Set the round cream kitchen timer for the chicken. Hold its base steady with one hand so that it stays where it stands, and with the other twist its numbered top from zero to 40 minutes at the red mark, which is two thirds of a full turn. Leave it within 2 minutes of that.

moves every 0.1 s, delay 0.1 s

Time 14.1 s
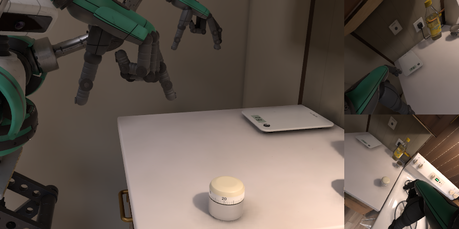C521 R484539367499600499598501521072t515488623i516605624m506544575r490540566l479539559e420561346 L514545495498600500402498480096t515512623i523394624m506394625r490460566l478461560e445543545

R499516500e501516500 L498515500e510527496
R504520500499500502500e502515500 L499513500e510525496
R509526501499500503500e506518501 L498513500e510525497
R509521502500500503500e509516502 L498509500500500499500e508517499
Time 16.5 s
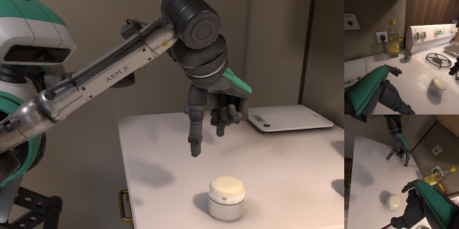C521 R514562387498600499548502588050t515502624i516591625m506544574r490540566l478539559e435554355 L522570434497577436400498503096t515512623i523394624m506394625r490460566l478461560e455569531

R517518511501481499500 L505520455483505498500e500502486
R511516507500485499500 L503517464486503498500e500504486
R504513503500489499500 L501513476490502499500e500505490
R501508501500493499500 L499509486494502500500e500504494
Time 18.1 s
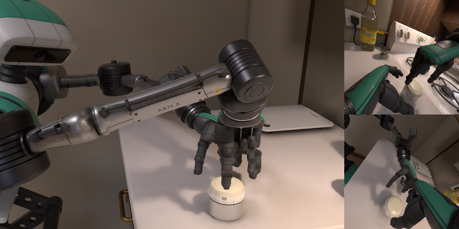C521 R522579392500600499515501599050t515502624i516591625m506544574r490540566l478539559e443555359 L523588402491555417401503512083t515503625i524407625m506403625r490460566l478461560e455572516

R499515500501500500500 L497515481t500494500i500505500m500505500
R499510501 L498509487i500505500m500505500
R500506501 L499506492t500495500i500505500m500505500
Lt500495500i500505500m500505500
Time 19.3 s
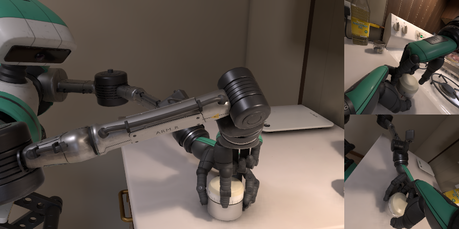C521 R522586392500600500515500599050t515502624i516591625m506544574r490540566l478539559e442558357 L522596393493555417401503511057t515489625i524416626m506418625r490460565l479461559e454575506

Lr500500497l501500497
Rt500504500i500495500 Lt504455485i498524495m500525492r500500497
Rt500506500i500493500 Lr500500497l501499498
Ri500493500 Lm499525493r500500497l500500498
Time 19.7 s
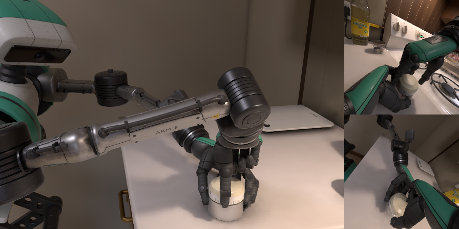C521 R522586392500600500515500599047t515504624i516589625m506544574r490540566l478539559e442558357 L522596393493555417401503511054t515487625i524417625m506418625r490460562l479461556e454575506

Rt500505500i500494500
Rt500505500i500499500 Lt504454485m499524493r500499497l500500498
Rt500505500
Rt500504500
Rt500508500i500489500m500500499r500500499 Lr500499498l500499498
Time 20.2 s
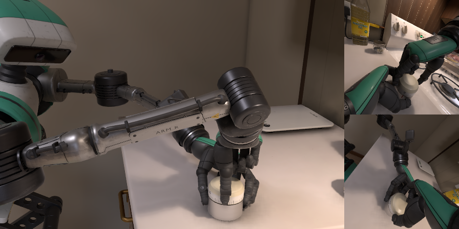C521 R522586392500600500515500599039t515510624i516585625m506544574r490540566l478539559e442558357 L522596393493555417401503511054t515488625i523417625m506419625r490459558l479460553e454575506

Rt502525496i502472496m500500497r500500497l501500498
Rt503541489i504457488
R500500500500501500500t504545487i505455486m500500497r500500497l501501497 Lr499499499l500499499
R500499500500506500500t504545486i505454485m500500497r500500497
R500499499500512500500i507454485m500500497l501500498
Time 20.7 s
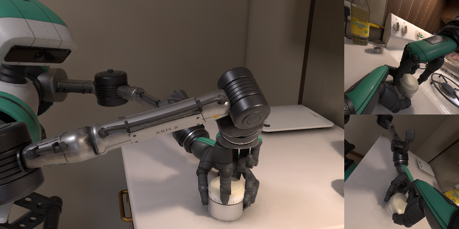C521 R521586392500600500515500599035t515513624i514582625m506544571r490540563l479540557e442558357 L522596393493555417401503511054t515488625i523417625m506419625r490458556l478459551e454575506

R500500499500520500500t503545485m500500497r500500497l500500498
R500500499500527500500m500500497l500500498
R500499499500534499500
R501500499500538499500t503543486i507452484m500500497r500501497l500501498
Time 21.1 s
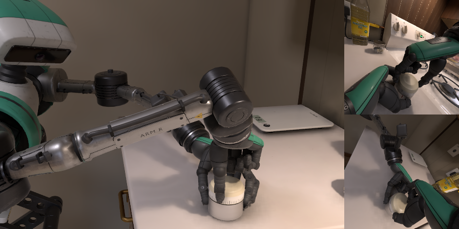C521 R521586392499600500541500591034t515514624i514584625m506544567r490540560l479540554e436562353 L522596393492555417401503511054t516487625i523417625m506418625r490458556l478458551e454575506

R501500500500540500500
R501499500500541500500m500500497l500501498
R501499499500541500500
R501499499500541499500m500501498r500501499l500501499
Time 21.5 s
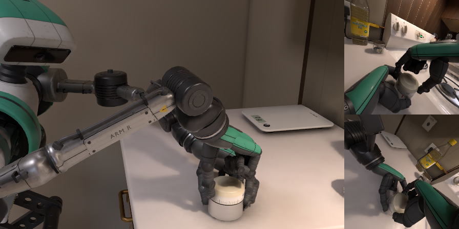C521 R521586392499600500584500554034t515514624i514583625m506544564r490541557l478541552e430569349 L522596393492555417401503511054t516487625i524417625m506418625r490458556l478458551e454575506

R501499499499541499500i506453485
R501499499499541500500 Lt502454485i498524496m500523494r500499500
R501499499500541500500r499501499
R501499499500541500500e511478508
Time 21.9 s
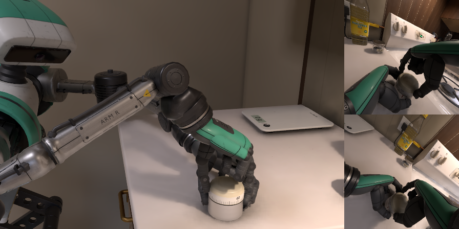C521 R521586392500600500600500498034t512514624i521583625m506545562r490542557l478542551e429568349 L522596392492555417401503511055t516487625i523417625m506419625r490458556l478458551e454576506

R500499499499541500500t509543486
R500499499499541500500t510543486
R501499499499541500500
R501499499500541501500t512543486i499453484
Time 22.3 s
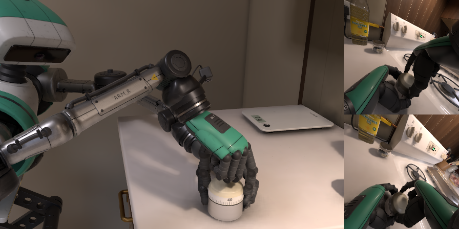C521 R521587392500600501582500443034t510515624i522583625m506545562r490543556l478542551e435557354 L522596392492555417401503511055t515487625i524417625m507418625r490457556l478458551e453575506

R500499500500541501500
R500499500499541501500e521470531
R499499500499540501500e517464537
R499499500499539500500t503544485i508454486e515469537
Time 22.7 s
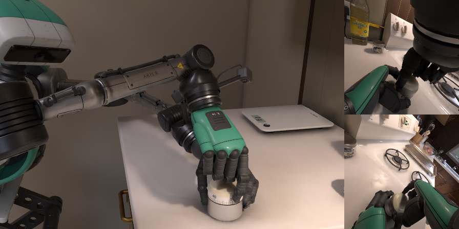C521 R522587392500600501535501406035t519514625i513583625m506545562r489543556l478542551e444544365 L522596392492555417401503511054t514487624i524417625m507418625r490457556l478458551e454575506

R499498500499534500500
R500499500500527500500t501544485
R500499499500518500500
R499499499500511500500t500544485i508454485
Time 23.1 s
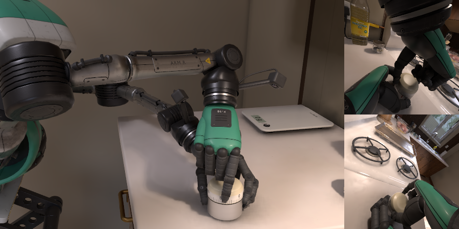C521 R522587392500600500486500401035t520514625i513583625m506545562r489543556l478542551e450536377 L522595393492555417401503511054t514487624i524417625m507418625r490457556l478458551e454575506

R499499500500506500500 Lt505454485
R499499500t499544485
hold
hold
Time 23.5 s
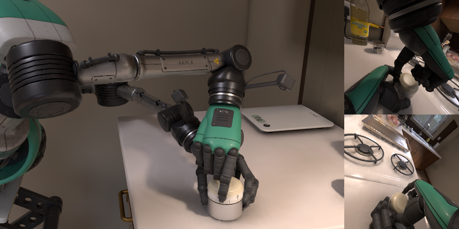C521 R522587392501600500475500403035t518514625i513583625m506545562r489543556l478542551e452536379 L522595393492555417401503512054t514488624i524418625m507418625r490457556l478458551e454575506

R499498500t499532492i505466493
R499497500t500510499i502490500
R499496500t501500500i500501500
R499494500500498500500t500499500i499502500
R499488500500494500500t500499500i499502500
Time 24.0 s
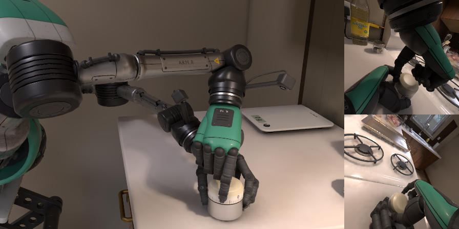C521 R522586392500600500475500403037t519512625i514584625m506545562r489543556l478542551e452536379 L522595393493555417401504511054t515488625i524417625m507418625r490457556l478458551e454575506

R499484500500490500500t499499500i499502500
R499484500500488500500t499494500i500506500m500499502r500499502l500499501
R499486500500485500500t498489499i501510500m500499506r500499504l501498503
R500490500500479500500t498492499i502507500l501498506
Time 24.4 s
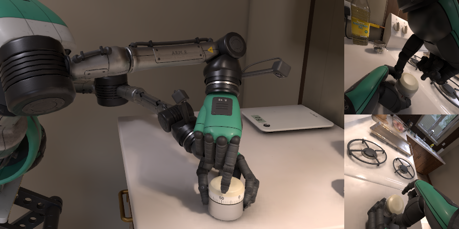C521 R521580392500600500487500401041t518509625i513587625m506545563r490542556l478542551e449534378 L522596393493555417401503511054t515487625i524417625m507418625r490457556l478458551e454575506

R500494501500471500500t498496500i502502500m500500506r500499506l500499504
R499497500500464500500t498500500i501497500m500500506l500500502
R499498499500459500500m500500505r500499505l500500502
R499498499500456500500t499501500r500500502
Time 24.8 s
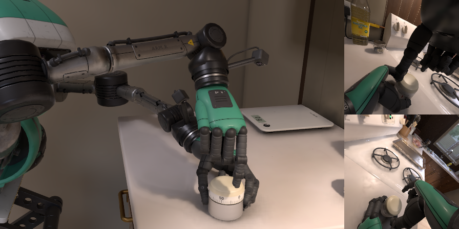C521 R521578392500600500528500404051t516502624i515593625m506544571r490541563l478540556e442536370 L522596393493555417401503511054t515487625i524417625m507418625r490457556l478458551e454575506

R499499500500456499500m500500502r500500502
R500500500500456499500l501500501
R500500500499456500500
R499500500499456500500
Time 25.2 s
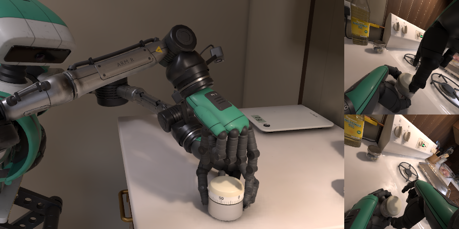C521 R521577392500600501581500441050t515502624i515591625m506544574r490540566l478540558e433547357 L522596393493555417401503511054t515487625i524417625m507418625r490457556l478458551e454575506

R499500499500456500500l500499501
R499500499500456500500
R499500499500456500500
R499501500500456500500
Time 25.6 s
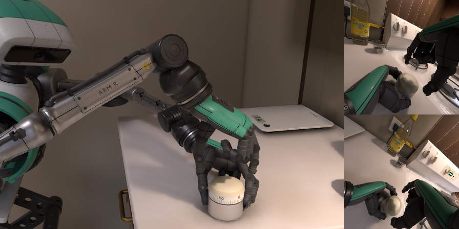C521 R521577392500600500600500504050t515503624i515591625m506544574r490540566l478539559e429561350 L522596393493555417401503511054t515487625i524417625m507418625r490457556l478458551e454575506

R500501500500456500500
R500502500500455500500
R499503500500456500500
R499504500500462499500
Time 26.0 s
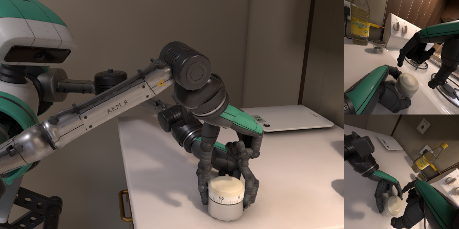C521 R521578392499600500577500564050t515503624i515591625m506544574r490540566l478539559e431561351 L522596393493555417401503511054t515487625i524417625m507418625r490457556l478458551e454575506

R500503500500469499500
R500501500500478500500
R499502500500487500500
R499509500500494500500
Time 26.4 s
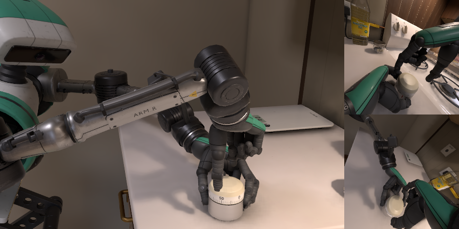C521 R521579391500600500539500592050t515503624i515591625m506544574r490540566l478539559e436555355 L522596393493555417401503511054t515487625i524417625m507418625r490457556l478458551e454575506

R499517500
R500516500
R500511500
R499505500
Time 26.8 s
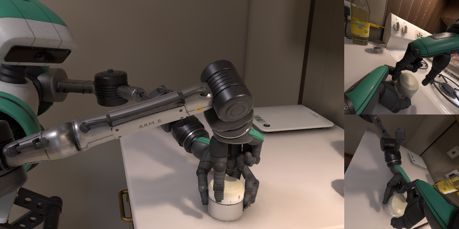C521 R521585392500600500534500594050t515503624i515591625m506544574r490540566l478539559e437557355 L522596393493555417401503511054t516487625i524417625m507418625r490457556l478458551e454575506

hold
hold
hold
R500500501t500506500i500494500
Lt505454484m499524493
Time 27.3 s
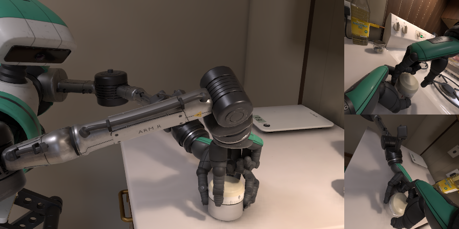C521 R521586391500600500535500594049t515503624i515591625m506544574r490540566l478539559e436558354 L522596393493555417401503511054t515487625i524417625m507418625r490457556l478458551e454575506

Rt500506500i500494500
Rt500505500i500499500
Rt500505500
Rt500505500
hold
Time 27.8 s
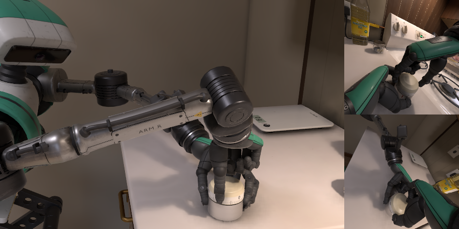C521 R521586392500600500535500594039t515511624i515586625m506544574r490540566l478539559e437558354 L522596393493555417401503511054t516487624i524417625m507418625r490457556l478458551e454575506

Rt501507500i501490500m500500499
Rt502523497i502472497m500500497r500500498l501501498
Rt503539489i504457489r500500497
R500500500500503500500t504544486i505455486m500500497l501501497
R501500500500508500500t504546485i505455485m500500497r500500497
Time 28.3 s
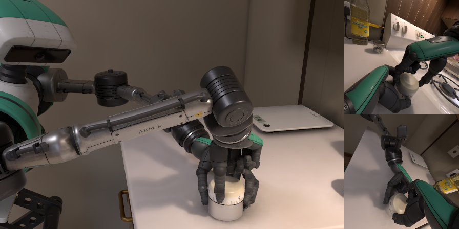C521 R521586392500600500535500594035t515513624i514583625m506544572r490540564l479540557e437558354 L522596393493555417401503511054t516487624i524417625m507418625r490457556l478458551e454575506

R501500500500516500500t504545485m500500497r500500497l501500498
R501500500500524499500i506454485m500500497l500500498
R500501500500531500500m500500497r500500497l500500498
R500501500500537500500t509544485m500500497l500500498
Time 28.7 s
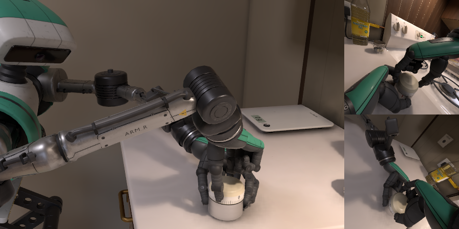C521 R521586392500600500559500581033t510515624i522583626m506544568r490540561l479540555e433561352 L522596393493555417401504511054t516487624i524417625m506418625r490457556l478458551e454575506

R501500500500538500500t511543485m500500497r500501497l500501498
R501500500500533499500 Lt503455485
R501500499500525499500m500501497r500501498l500501498
R501500499500517500500
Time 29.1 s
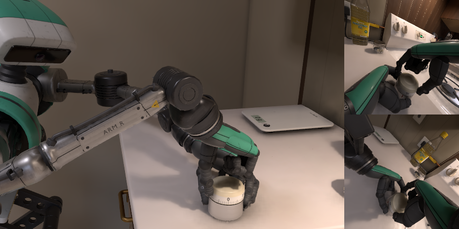C521 R521586392500600500591500542034t516515624i518584625m506544565r490541558l478541552e428568349 L522596393492555417401503511054t516487624i524417625m507418625r490457556l478458551e454575506

R500500499500510500500
Rr500501499l500501499
hold
hold
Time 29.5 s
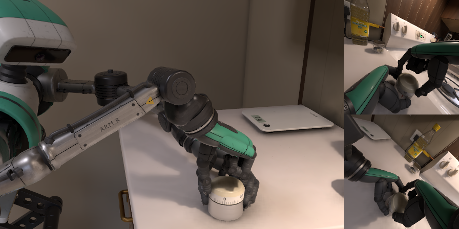C521 R521586392500600501595499531034t516515624i518584625m506545563r490542556l478542551e428569348 L522596393492555417401503511054t516487624i524417625m507418625r490457556l478458551e454576506

R501499499t503523495i500475496 L500499501t501476496i499512499m499512498
R501498499t499500500i500499500r500499500l500499500 L500498502t500499500i500501500m500501500
R500497499t500499500i500501500 L500497503t500501500i500499500m500499500
R500496499i500502500 L500497504t500501500i500499500m500499500
R500492500499498500500t500500499i500503500 L501494507t500501500i500498500m500498500
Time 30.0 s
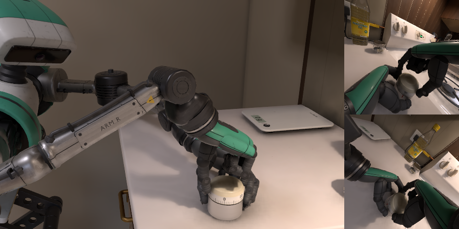C521 R521586392500600501595500531038t516511624i519584625m506545563r490541556l478541551e428569348 L522595393492555417401503511058t516490625i524415625m506417625r490457556l478458551e454575507

R499487501499496500500t500499500i500503500 L501490512t500502500i500498500m500497500
R499479501500494500500t499491500i498509500m500499504r500500503l501498502e504489503 L501485519t500509499i500492500m500492500r500501504l500501503e503490520
R500472500500492500500t499486500i497513500m500499506r500499504l501498505e506485505 L502481526t500512499i500488500m500487500e504488526
R500465500500490500500i497510500m500500507r500499507l501499504 L503476532t500512500i500486500m500486500r500502507l501502506e503489530
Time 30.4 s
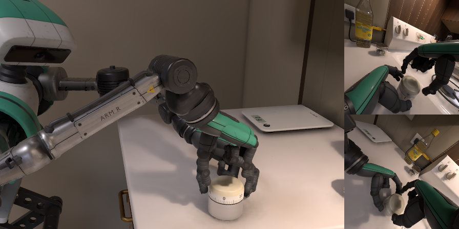C521 R521580392500600500593500536042t516509624i519589626m506544563r490541557l478541551e429565349 L522591398493555417401503511065t516493624i524412625m506413625r490457557l478459551e455573512

R499461500500490500500t499494500i498503500m500500506 L503474535i500493500m500492500l500501504e502491532
R499463501500490500500t500499500i499498500m500500505r500500504l500501503 L502474532t499502501i500499500m500499500r500499503l500500503e500488528
R499471501500492501500i499496500m500500504l500500503 L501480526i500504500m500502500r500500502l500500502e498486523
R500479500500495500500r500500502l500500503 L501486517t500499500r500500502e498487514
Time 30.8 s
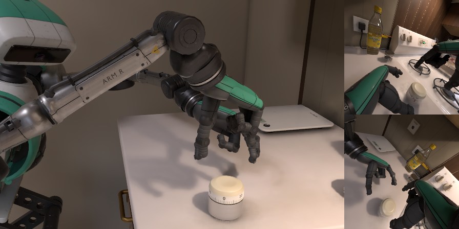C521 R521565392500600500587500549057t515498624i516597626m506544572r490540564l479540556e431555353 L524581412493555417401503511089t515504624i524400626m506401625r490459563l478460557e456568525

R500488499500497500500m500500501 L501492511e498494510
R500494499500498500500 L500496505l501500501
Rl500500501 Lr500501501l501500501
L500499500
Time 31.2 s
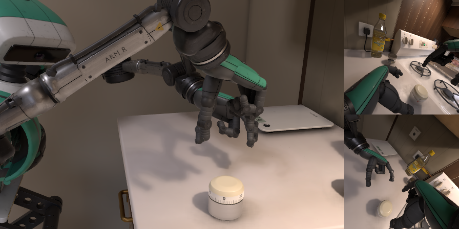C521 R521559392500600500584500554055t515499624i515595626m506544574r490540566l478540559e432551355 L524577418493555417401503511085t515503624i524403625m506403625r490459565l478461558e455564530

Rl501499501
hold
hold
L500500500
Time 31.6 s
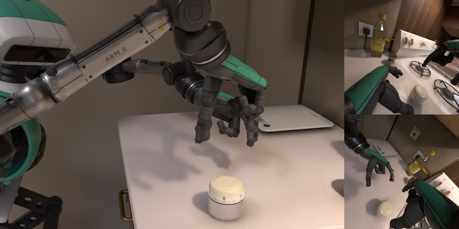C521 R521559392500600500584500554055t515499624i515595626m506544574r490540566l479539560e432551355 L524577418493555417401503511086t515503624i524403625m506403625r490460566l479461559e455564530

hold
hold
hold
hold
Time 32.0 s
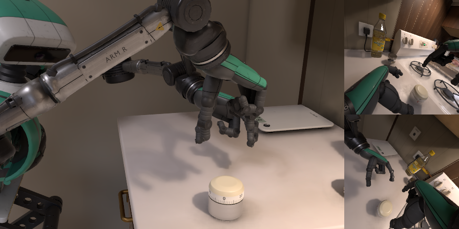C521 R521559392500600500584500554055t515499624i515595626m506544574r490540566l479539560e432551355 L524577418493555417401503511086t515503624i524403625m506403625r490460566l479461559e455564530

hold
hold
hold
hold
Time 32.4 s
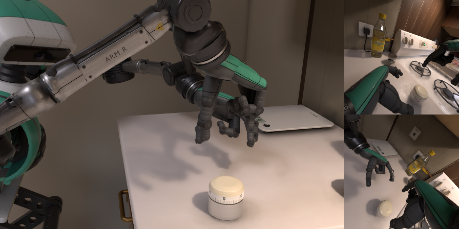C521 R521559392500600500584500554055t515499624i515595626m506544574r490540566l479539560e432551355 L524577418493555417401503511086t515503624i524403625m506403625r490460566l479461559e455564530

hold
hold
hold
hold
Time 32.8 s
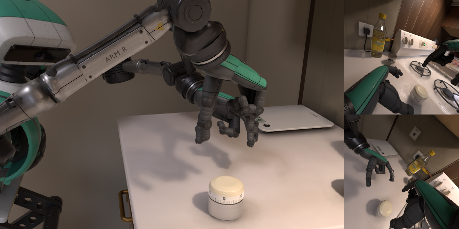C521 R521559392500600500584500554055t515499624i515595626m506544574r490540566l479539560e432551355 L524577418493555417401503511086t515503624i524403625m506403625r490460566l479461559e455564530

done
